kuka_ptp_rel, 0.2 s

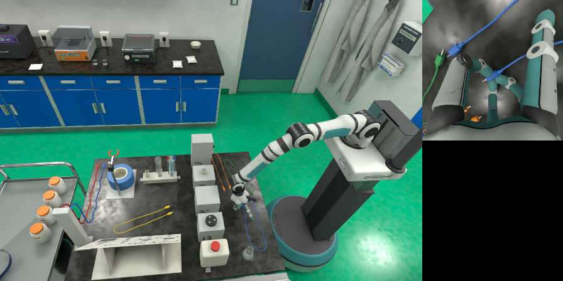R joints -9 86 58 2 52 4, 603 93 3, -29 -3 -96, 95 7 -29, 10, tips 0 -13 131, 100 -32 140, 7 10 131, -7 10 132, -90 -30 144. Torso joints 858. Base. Camera 967 848 1330, -12 -70 -71, -99 10 8

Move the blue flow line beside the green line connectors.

GRIP(14.6)
SET_thumb({thumb_x 0.0, thumb_y -13.0, thumb_z 5.0})
SET_index({index_x 6.8, index_y -3.0, index_z -6.0})
SET_middle({middle_x 7.8, middle_y 9.7, middle_z 3.8})
SET_ring({ring_x -7.5, ring_y 10.0, ring_z 3.9})
SET_little({little_x -14.0, little_y -4.3, little_z -7.7})
